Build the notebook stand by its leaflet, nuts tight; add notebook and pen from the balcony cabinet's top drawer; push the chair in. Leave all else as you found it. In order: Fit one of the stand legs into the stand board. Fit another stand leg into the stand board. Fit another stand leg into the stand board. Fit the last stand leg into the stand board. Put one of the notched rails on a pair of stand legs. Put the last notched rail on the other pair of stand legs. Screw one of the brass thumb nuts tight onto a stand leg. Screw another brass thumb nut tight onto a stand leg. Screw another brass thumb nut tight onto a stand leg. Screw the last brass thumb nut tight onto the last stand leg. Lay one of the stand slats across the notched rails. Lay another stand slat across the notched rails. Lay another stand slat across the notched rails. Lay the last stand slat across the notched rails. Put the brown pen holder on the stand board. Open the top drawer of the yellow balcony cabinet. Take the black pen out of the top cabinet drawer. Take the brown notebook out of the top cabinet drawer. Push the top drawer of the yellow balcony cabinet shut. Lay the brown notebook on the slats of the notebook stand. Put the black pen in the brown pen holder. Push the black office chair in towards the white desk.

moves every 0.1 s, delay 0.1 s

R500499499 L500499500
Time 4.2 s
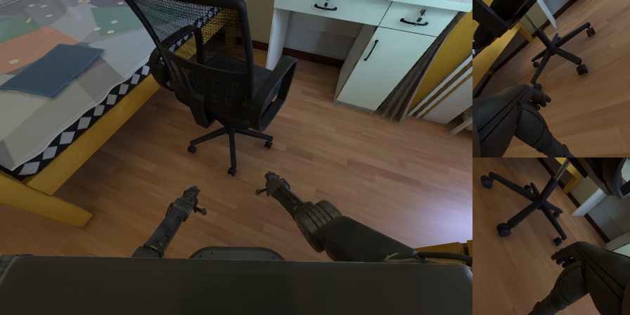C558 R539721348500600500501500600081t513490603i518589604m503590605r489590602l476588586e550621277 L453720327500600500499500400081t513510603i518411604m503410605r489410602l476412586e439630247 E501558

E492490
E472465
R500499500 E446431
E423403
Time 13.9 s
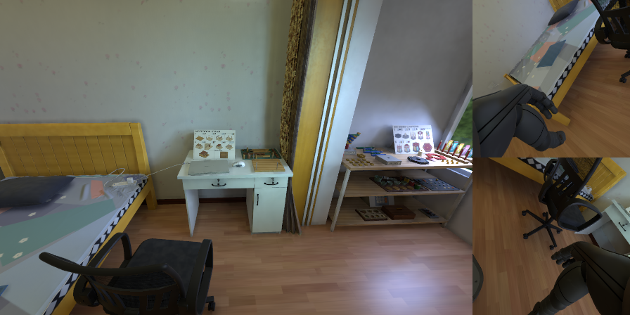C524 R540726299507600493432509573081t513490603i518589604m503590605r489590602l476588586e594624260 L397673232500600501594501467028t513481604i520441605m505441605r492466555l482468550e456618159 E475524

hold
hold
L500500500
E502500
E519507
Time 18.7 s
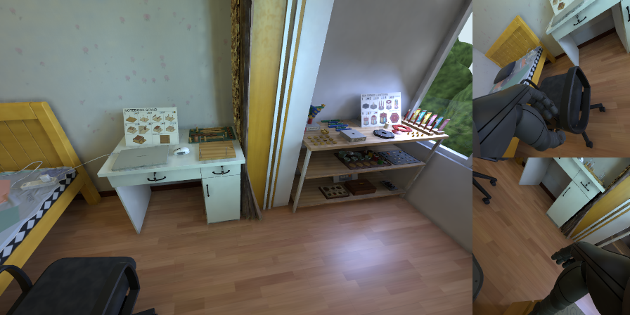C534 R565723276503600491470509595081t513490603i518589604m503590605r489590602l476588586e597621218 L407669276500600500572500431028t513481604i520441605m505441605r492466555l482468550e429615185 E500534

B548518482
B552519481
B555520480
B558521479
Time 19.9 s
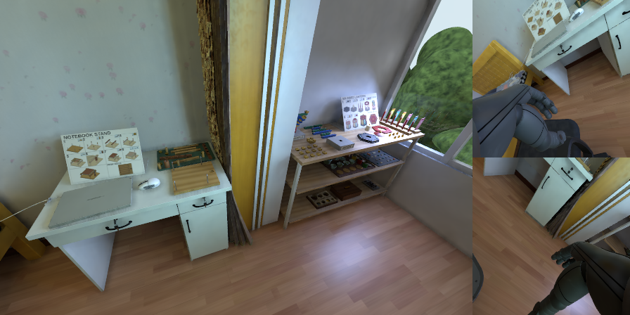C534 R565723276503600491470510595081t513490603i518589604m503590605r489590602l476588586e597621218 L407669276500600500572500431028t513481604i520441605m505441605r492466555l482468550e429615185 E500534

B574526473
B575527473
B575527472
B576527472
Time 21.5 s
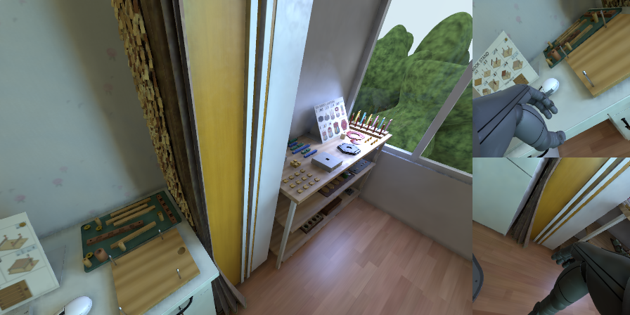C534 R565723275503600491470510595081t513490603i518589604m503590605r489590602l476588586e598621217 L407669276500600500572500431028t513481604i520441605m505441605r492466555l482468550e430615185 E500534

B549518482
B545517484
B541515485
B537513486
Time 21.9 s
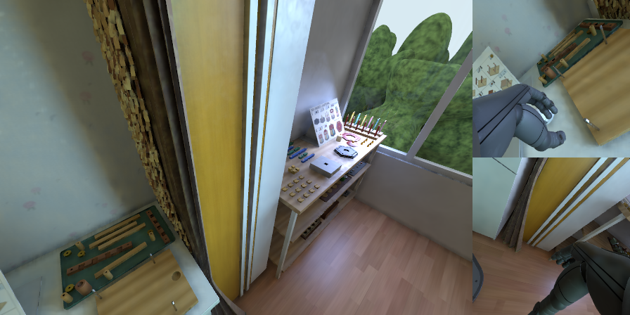C534 R565723275503600491470510595081t513490603i518589604m503590605r489590602l476588586e598621217 L407669276500600500572500431028t513481604i520441605m505441605r492466555l482468550e430615185 E500534

B534512488
B529511490
B524509491
B520508492
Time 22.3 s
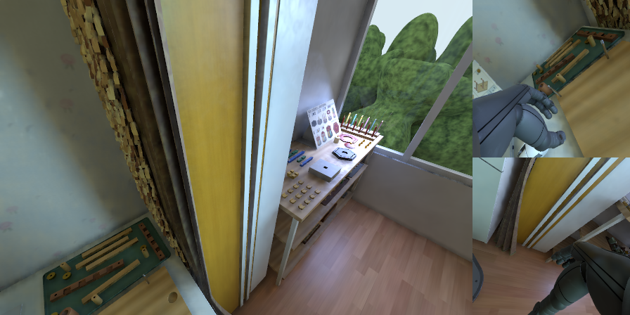C534 R565723275503600491470510595081t513490603i518589604m503590605r489590602l476588586e597621217 L407669276500600500572500431028t513481604i520441605m505441605r492466555l482468550e429615184 E500534

B516506494
B511504496
B506502498
hold
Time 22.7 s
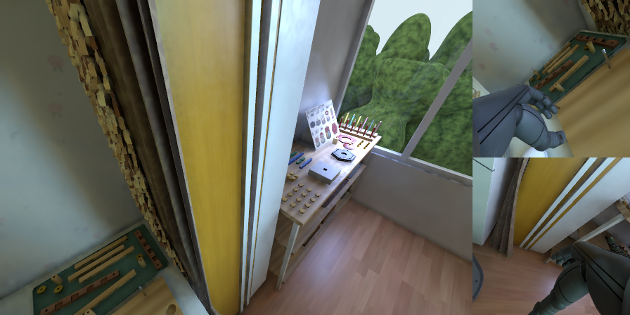C534 R565723275503600491470510595081t513490603i518589604m503590605r489590602l476588586e598621217 L407669276500600500572500431028t513481604i520441605m505441605r492466555l482468550e430615184 E500534

hold
hold
hold
hold
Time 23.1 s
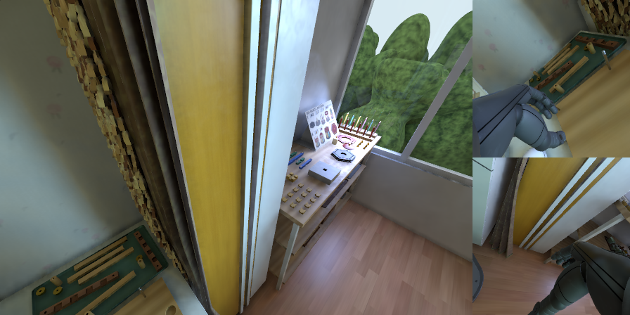C534 R565723276503600491470510595081t513490603i518589604m503590605r489590602l476588586e597621218 L407669276500600500572500431028t513481604i520441605m505441605r492466555l482468550e429615185 E500534

E501500
E515504
E542512
E577522
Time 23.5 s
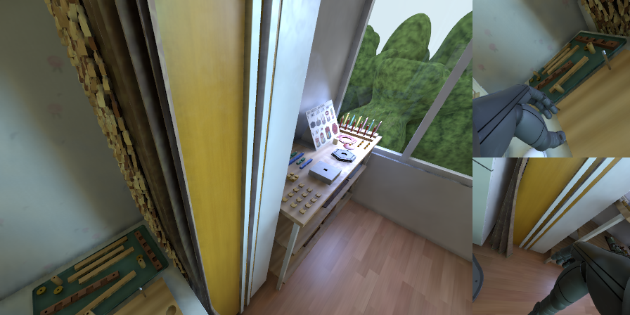C535 R566723275503600491471510595081t513490603i518589604m503590605r489590602l476588586e597621216 L407669277500600500572500430028t513481604i520441605m505441605r492466555l482468550e429615185 E500535

E604530
E614533
E603530
E572521
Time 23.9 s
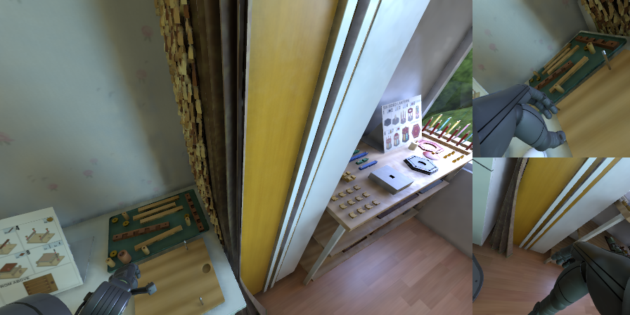C540 R576721250500600490506510599081t513490603i518589604m503590605r489590602l476588586e585619184 L429667307500600500542500409028t513481604i520441605m505441605r492466555l482468550e417613214 E521540

hold
hold
hold
hold
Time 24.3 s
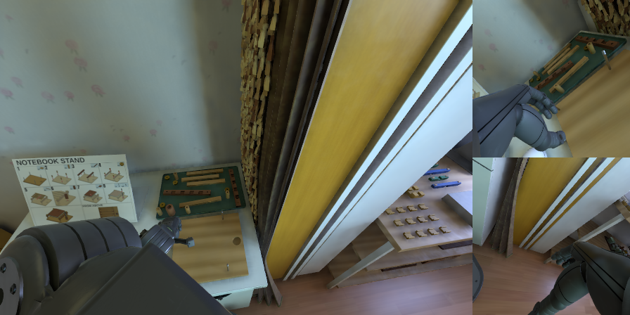C545 R578720231497600491530510595081t513490603i518589604m503590605r489590602l476588586e571618165 L449666323500600500519500402028t513481604i520441605m505441605r492466555l482468550e415612235 E535545

hold
hold
L508500512500506500500
L517500525500513500500
L530501542500523500500
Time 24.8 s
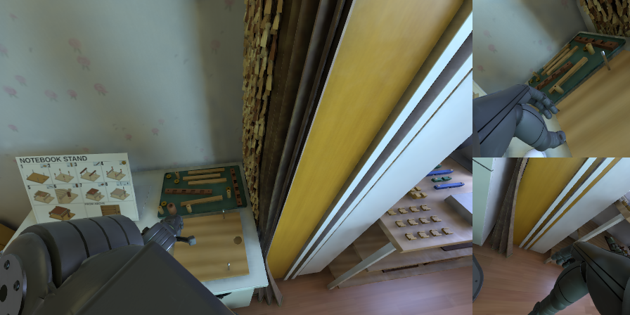C545 R578720231497600491531510595081t513490603i518589604m503590605r489590602l476588586e571618165 L451666325500600500516500401028t513481604i520441605m505441605r492466555l482468550e415612237 E535545

L539501554500530500500
L545501564500535500500
L548500568500537500500
L549499570500538500500
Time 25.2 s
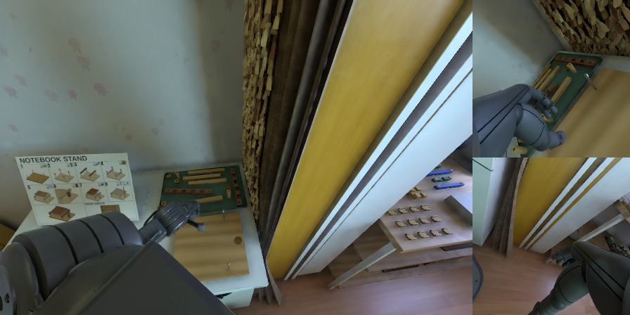C545 R578720231497600491531510595081t513490603i518589604m503590605r489590602l476588586e571617165 L463667341499600500485500401028t513481604i520441605m505441605r492466555l482468550e411616257 E535545

L550499571500539499500
L550498571500539499500
L548499571500538499500
L543503566500535499500
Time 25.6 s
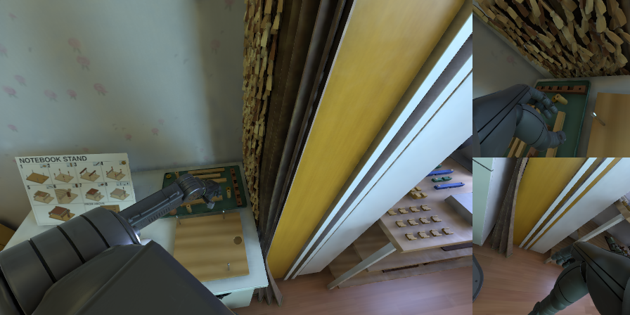C545 R578720231497600491531510595081t513490603i518589604m503590605r489590602l476588586e571617164 L479668362499600499446499416028t513481604i520441605m505441605r492466555l482468550e412614288 E535545

L537509559501530499500
L526518541501521499500
L515524523
L507521508501505499500
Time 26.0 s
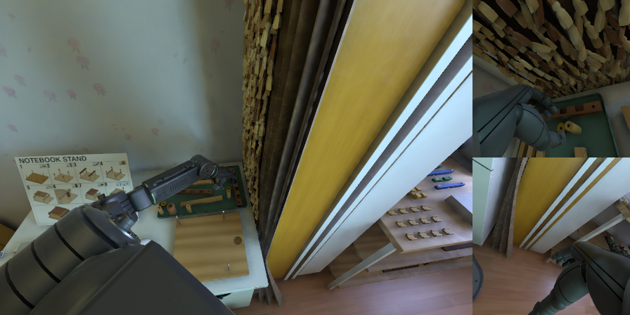C545 R578720230497600491531510595081t513490603i518589604m503590605r489590602l476588586e570617164 L490671379499600499423499436028t513481604i520441605m505441605r492466555l482468550e423610310 E535545

hold
hold
L500502499
hold
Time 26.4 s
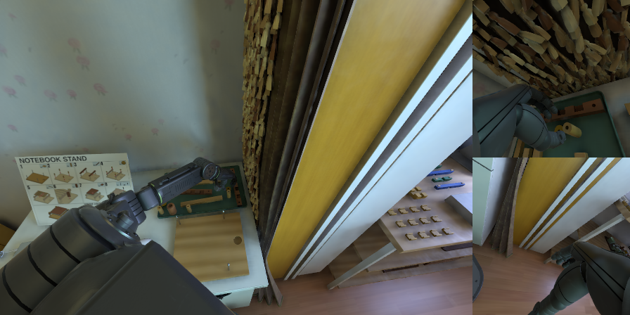C545 R578720231497600491531510595081t513490603i518589604m503590605r489590602l476588586e571617164 L491676381500600500421500438028t513481604i520441605m505441605r492466555l482468550e428612312 E535545

hold
L500508499
L499516498
L499522498
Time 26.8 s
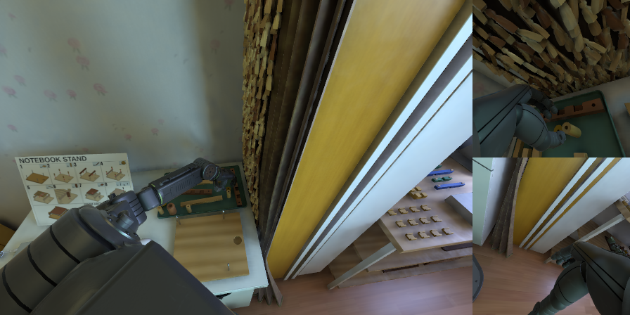C545 R578720231497600491531510595081t513490603i518589604m503590605r489590602l476588586e571617164 L491677381500600500421500439028t513481604i520441605m505441605r492466555l482468550e428612312 E535545

L499523498
L500520499
L500516499
L500510499
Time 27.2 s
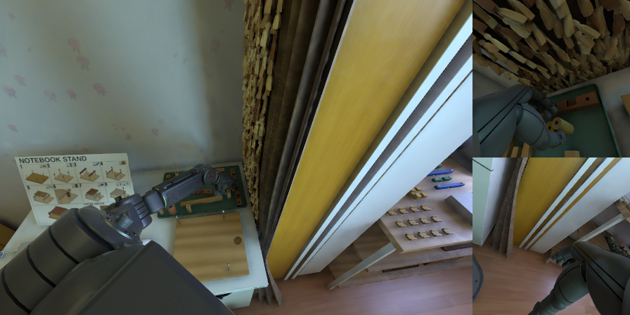C545 R578720230497600491531510595081t513490603i518589604m503590605r489590602l476588586e571617164 L491684380500600500421500439028t513481604i520441605m505441605r492466555l482468550e431614311 E535545

hold
hold
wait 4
L499498499
hold
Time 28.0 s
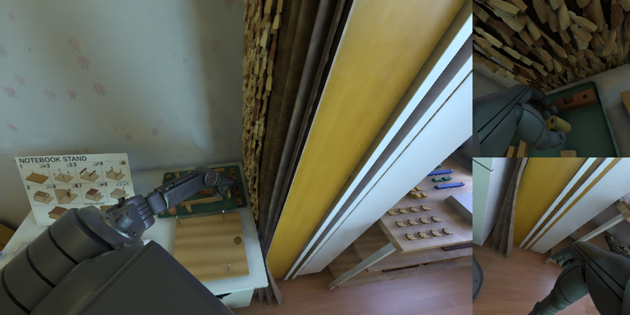C545 R578720230497600491531510595081t513490603i518589604m503590605r489590602l476588586e571617164 L491686380500600500421500438028t513481604i520441605m505441605r492466555l482468550e432615311 E535545

hold
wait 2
Lt500495500i500504500m500504500
hold
Li500504500m500504500
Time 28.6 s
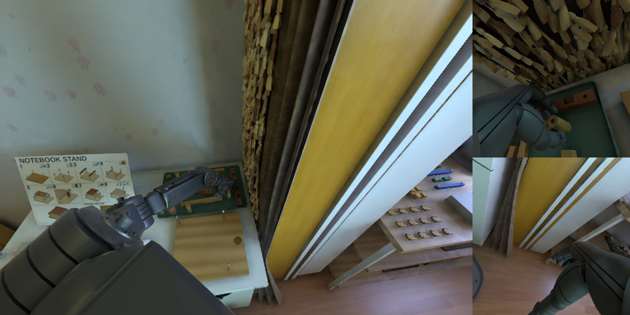C545 R578720230497600491531510595081t513490603i518589604m503590605r489590602l476588586e571617164 L491686380500600500421500438026t513480604i520441605m505441605r492466555l482468550e432615311 E535545

Lt500496500i500504500m500504500
Lt500497500i500504500m500504500
Lt500497500i500504500m500504500
Lt500496500i500504500m500504500
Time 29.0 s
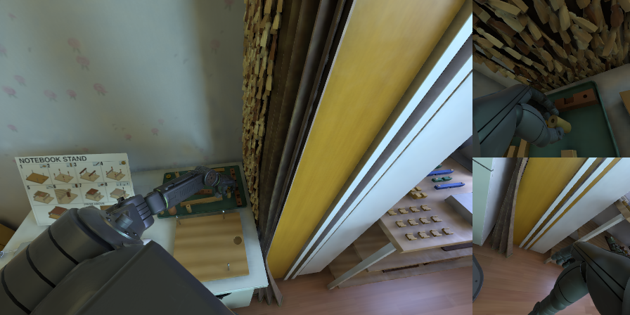C545 R578720231497600491531510595081t513490603i518589604m503590605r489590602l476588586e571617164 L491686380500600500421500438015t513475604i520447605m505447605r492466555l482468550e432615311 E535545

Lt500501500i500499500m500504500
Li500499500m500504500
Lt500498500i500502500m500499500
Lt500490498i500505499m500501499
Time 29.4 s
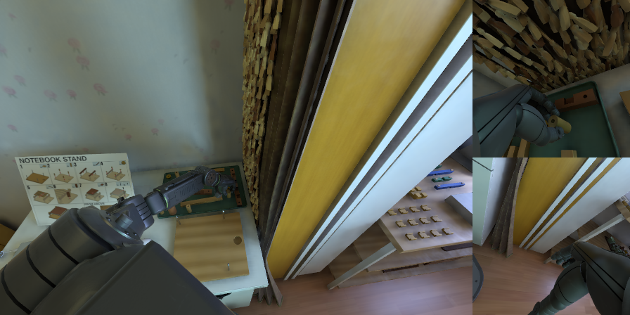C545 R578720231497600491531510595081t513490603i518589604m503590605r489590602l476588586e571617164 L491686380500600500421500438014t513475605i520447605m505451605r492466555l482468550e432615311 E535545

Lt501488497i499506499m500502499r500500497l500500498
Lt501491497l501500498
Lt502491497i499506498m500504498
Lt502490497i499508497m499505497r500500498l501499498
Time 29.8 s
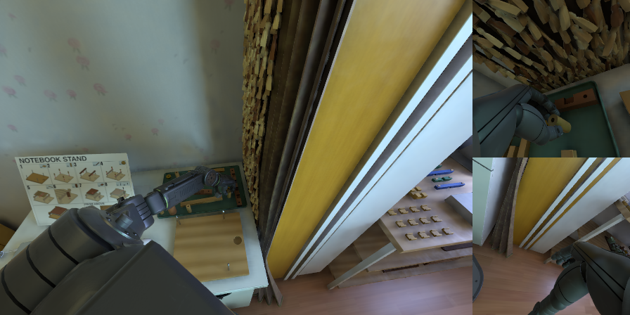C545 R578720231497600491531510595081t513490603i518589604m503590605r489590602l476588586e571617164 L491686380500600500421500438011t512472604i520448606m505450605r492466553l482468548e432615311 E535545

Lr500500498
Li499507498r500500498l500500498
Lm500503499r500500498l500500498
hold
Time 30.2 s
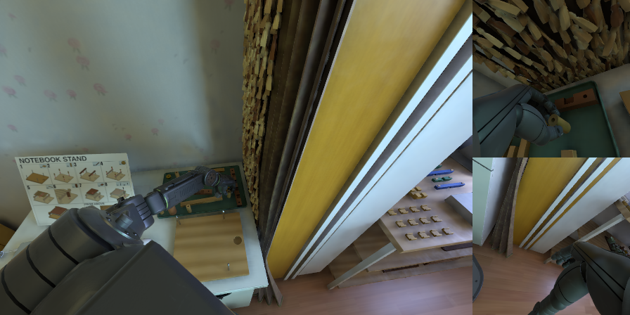C545 R578720230497600491531510595081t513490603i518589604m503590605r489590602l476588586e571617164 L491686380500600500421500438010t513472604i520449605m505451604r492466551l483467546e432615311 E535545

L500492499r500500498l500500498
L500480499
L499467499
L500457499
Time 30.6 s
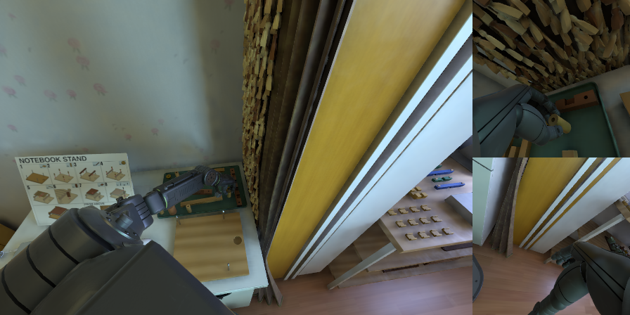C545 R578720230497600491531510595081t513490603i518589604m503590605r489590602l476588586e570617164 L491684380500600500421500438010t513472604i521449606m505451604r492466549l482467544e431614311 E535545

L499452498500501500500t501489497r500499499l500499499
L499450497t502487496i498508497m500504499
L498455485500507500500t502486495i498509496m500505498
L495466465500517500500t502485495i498510497m500506498r499499499l500499500
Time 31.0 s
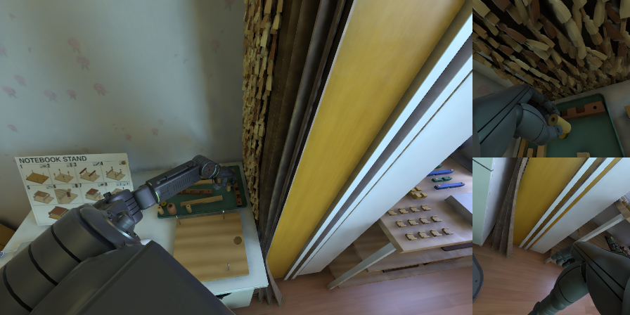C545 R578720230497600491531510595081t513490603i518589604m503590605r489590602l476588586e571617164 L491670380500600500421500439010t512472604i520448606m505451604r492466548l482466543e425610312 E535545

L491480445499528500500i498510497
L489493431499535500500
L489501430499535500500
L491504439499530499500
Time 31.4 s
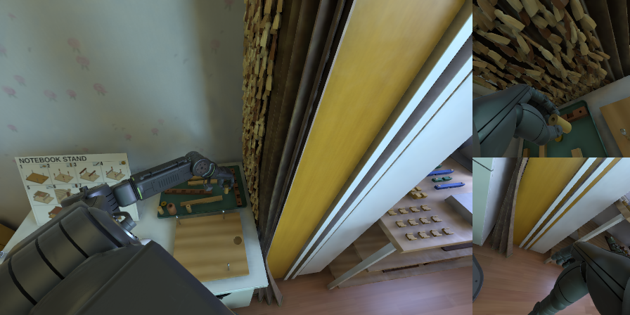C545 R578720230497600491531510595081t513490603i518589604m503590605r489590602l476588586e571617164 L489662367499600501409500458009t512472604i520449606m505452605r491465547l482465543e414602310 E535545

L493504456499522499500
L496503474
hold
Lt502488496i498509497m500504498r500499500
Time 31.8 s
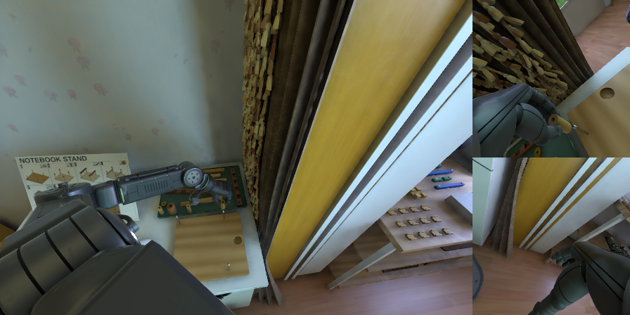C545 R578720231497600491531510595081t513490603i518589604m503590605r489590602l476588586e571617164 L486663352500600501401500484009t512472604i520449606m505452605r491465547l482465543e407597307 E535545

L499500498499501500500t502490497i499508497m500503498
hold
L500499499m500503499
hold
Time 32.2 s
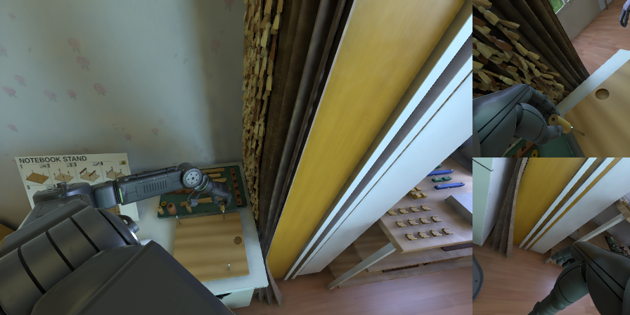C545 R578720231497600491531510595081t513490603i518589604m503590605r489590602l476588586e571617164 L486663350500600500401500486010t513472604i520449605m505451604r491464547l482465543e407596307 E535545

L500501500499500499500
L501503500497500498500
L501506500497500497500
L501508500
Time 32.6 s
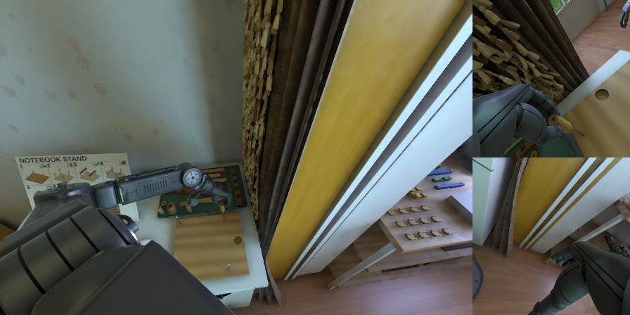C545 R578720231497600491531510595081t513490603i518589604m503590605r489590602l476588586e571617164 L486664351501600499401501486010t513472604i521449605m505451605r491464547l482465543e407597307 E535545

L500513499
L500520499
L500527499
L500531499
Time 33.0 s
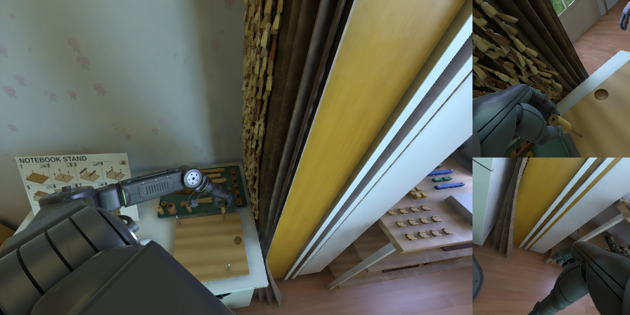C545 R578720231497600491531510595081t513490603i518589604m503590605r489590602l476588586e571617164 L486667351503600497401502486010t513472604i521449605m505451605r491464547l482465543e409599306 E535545

L500532499t502489496i498508497
L500532499t502487496i498509497m500504498
L500528499t503486495i498510496m500505497
L500521499t503485495
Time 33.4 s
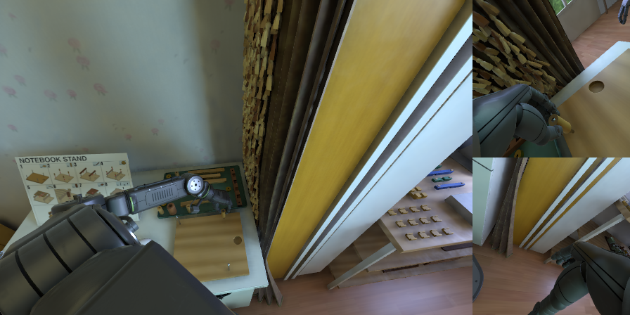C545 R578720231497600491531510595081t513490603i518589604m503590605r489590602l476588586e571617164 L486677351503600497401502486010t513472604i520449605m505451605r491464547l482465543e412605305 E535545

L499513499
Lt502490497i498507498m500502500
hold
Lt502489496i498508497m500503499
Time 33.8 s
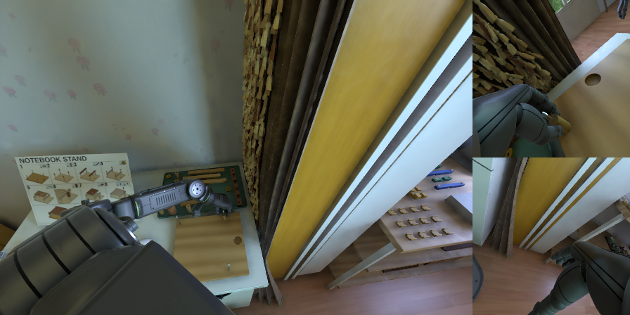C545 R578720231497600491531510595081t513490603i518589604m503590605r489590602l476588586e571617164 L486683351503600497401503486009t513472604i520449605m506452604r491464547l482465543e415608304 E535545

Lt502487496i498509497m499504498
Lt502486495i498510496m499505497
Lt503485495
Lt501492498i499505498m500502499
L500501500t501500500i501500500m501500500
Lt500501500i500499500m501499500
Lt500502500i500498500m500498500
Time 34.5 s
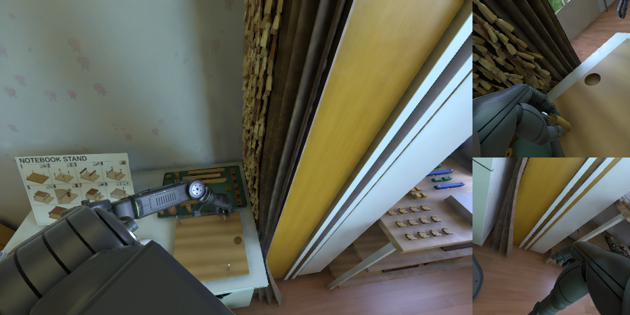C545 R578720231497600491531510595081t513490603i518589604m503590605r489590602l476588586e571618164 L486683351503600497401502486011t513473604i520448605m505451604r491464547l482465543e415608304 E535545

Lt500502500i500498500m500497500
Lt500503500i500497500m500497500
Lt500506500i500494500m500492501r500500501l500500501
Lr500502505l500502504
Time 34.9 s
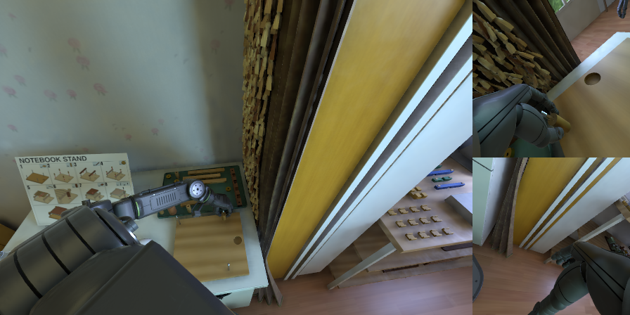C545 R578720231497600491531510595081t513490603i518589604m503590605r489590602l476588586e571617164 L486683351503600497401502486017t513476604i520445605m506448604r491464547l482465543e415609304 E535545

Lm500494501r500501504
Lt500502500l500501502
Lr500500502l501500501
Ll501500501
hold
Lr500500502l500500501
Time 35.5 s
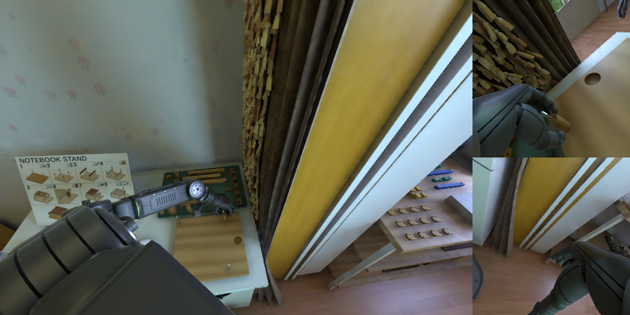C545 R578720231497600491531510595081t513490603i518589604m503590605r489590602l476588586e571617164 L486683351503600497401502486028t512481604i520440605m505441605r491466553l482467548e415609304 E535545

Ll500500501
Lr500500502l500500501
Ll500500501
Ll500500502
hold
L500493499
L500482499
L499470499
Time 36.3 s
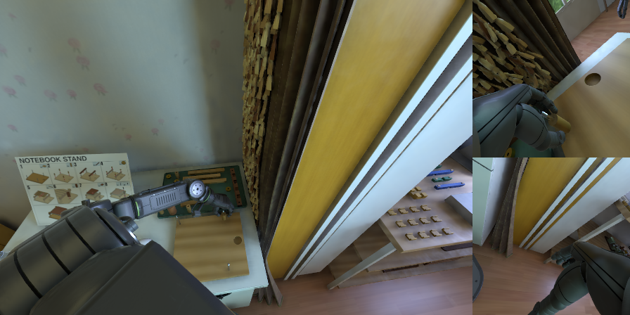C545 R578720231497600491531510595081t513490603i518589604m503590605r489590602l476588586e571617164 L486682351503600497401502486028t512481604i520440605m506441605r491466555l482467550e415608304 E535545

L498462499500501500500
L489461502500506500500
L473466507500514501500
L454476512501524501500
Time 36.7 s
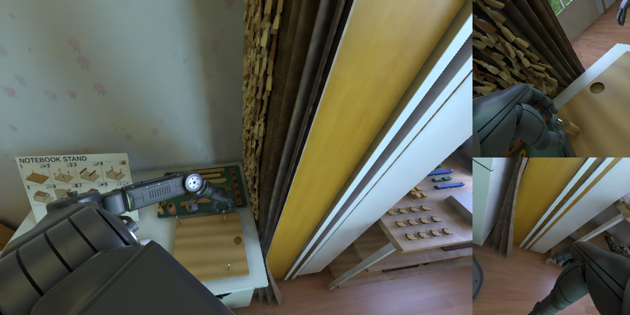C545 R578720231497600491531510595081t513490603i518589604m503590605r489590602l476588586e571617164 L485672351502600497401502489028t512481604i520440605m506441605r491466555l482467550e410602306 E535545

L440486516501531501500
L431493518501536500500
L428496518501538500500
L432502517501536500500e507492515
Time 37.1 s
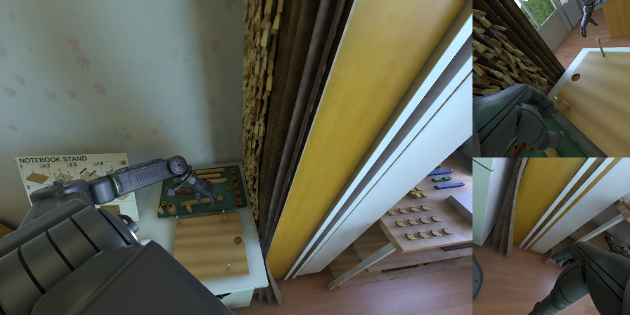C545 R578720231497600491531510595081t513490603i518589604m503590605r489590602l476588586e571617164 L467667356500600498402501521028t512481604i520440605m506441605r491466555l482467550e406595308 E535545

L442510515501531500500e512494518
L457518511501522500500e515499519
L475525506501513501500e516504514
L488523502e513507509
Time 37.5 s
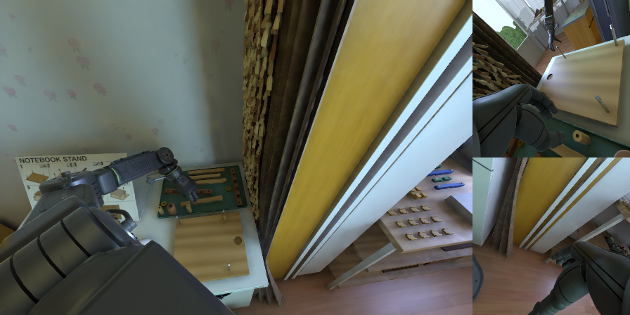C545 R578720230497600491531510595081t513490603i518589604m503590605r489590602l476588586e571617164 L449670360501600499414501550028t512481604i520440605m506441605r491466555l482467550e409593313 E535545

L496516500e509505505
hold
hold
hold
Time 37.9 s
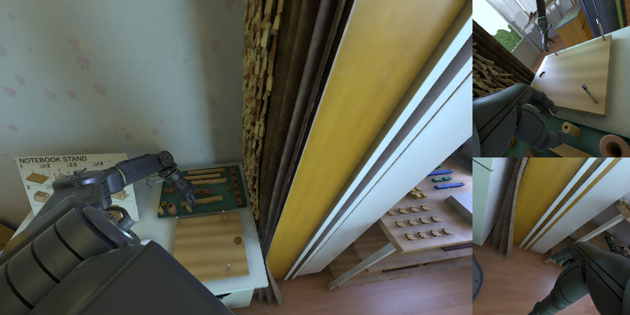C545 R578720230497600491531510595081t513490603i518589604m503590605r489590602l476588586e571618164 L448676361500600500415500553028t512481604i520440605m506441605r491466555l482467550e413595315 E535545

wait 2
L500508499
L500516499
L500523498
L500523499
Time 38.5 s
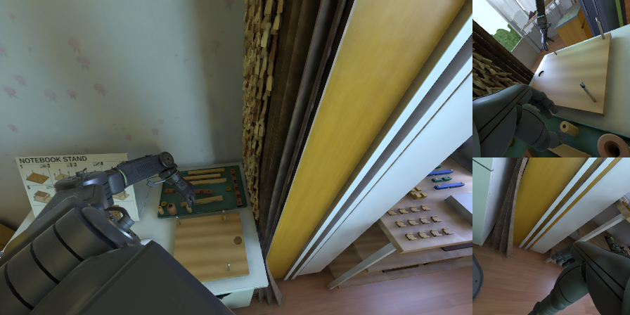C545 R578720231497600491531510595081t513490603i518589604m503590605r489590602l476588586e571618164 L447678361500600500415500553028t512481604i520440605m506441605r491466555l482467550e414596315 E535545

L500521499
L500516499
hold
L500505499
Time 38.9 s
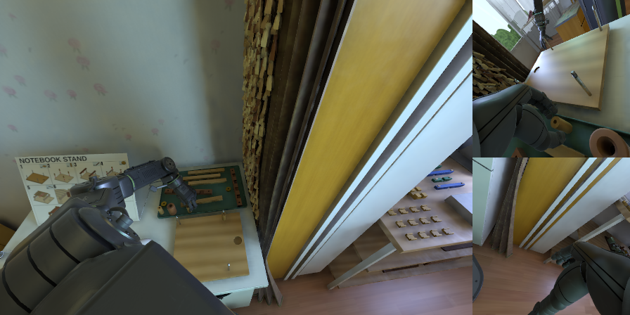C545 R578720230497600491531510595081t513490603i518589604m503590605r489590602l476588586e571618164 L447685361500600500415500553028t512481604i520440605m506441605r491466555l482467550e419601315 E535545

hold
hold
hold
L500499499
Lt500498500i500502500m500503500
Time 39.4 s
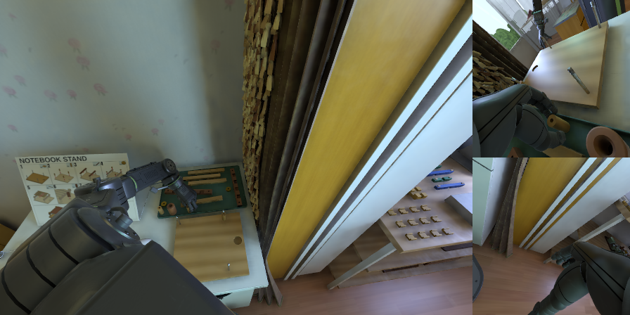C545 R578720230497600491531510595081t513490603i518589604m503590605r489590602l476588586e571618164 L447686361500600500415500553028t512481604i520440605m506441605r491466555l482467550e420602315 E535545

Lt500495500i500504500m500505500
Li500504500m500505500
Lt500496500i500504500m500505500
Lt500496500i500504500m500505500
Li500504500m500505500
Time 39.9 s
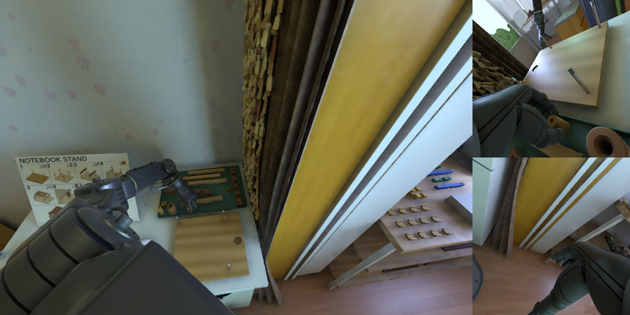C545 R578720230497600491531510595081t513490603i518589604m503590605r489590602l476588586e571618164 L447686361500600500415500553018t513476604i520445605m506446605r491466555l482467550e420602315 E535545

Lt500496500i500505500m500506500
Lt500501500i500505500m500506500
Lt500499500i500501500m500501499
Lt501492498i499502499m499503498l501500499
